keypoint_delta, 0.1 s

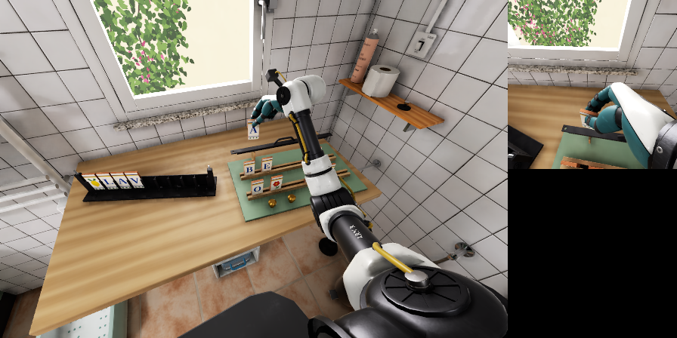R 10 377 597, -57 82 -8, -14 0 99, 2, tips 15 38 124, 23 55 125, 7 55 125, -10 42 56, -22 42 51. Base. Camera 570, 1 72 70, 100 -2 0

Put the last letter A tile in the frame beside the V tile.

R438500494499499511501499502t501515495i499492497m499493497r500500500l501500500 B500500500
